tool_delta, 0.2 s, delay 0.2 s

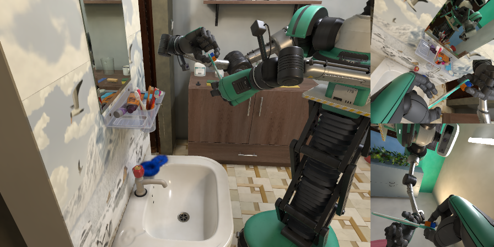R 80 170 713, 27 20 -94, 85 -51 13, 4, tips 16 31 124, 16 56 125, 7 45 62, -10 43 56, -22 42 51. L 116 233 665, -1 32 95, 89 -44 15, 26, tips 15 -26 124, 24 -67 125, 7 -67 125, -10 -41 66, -21 -39 60. Camera 1503, 0 48 88, 100 0 0

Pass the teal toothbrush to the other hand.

R500500500500500500496t501515496i503486494m500500500r500499500l500500500 L499498516499501497499i500500500m500500500r500500500l499500500
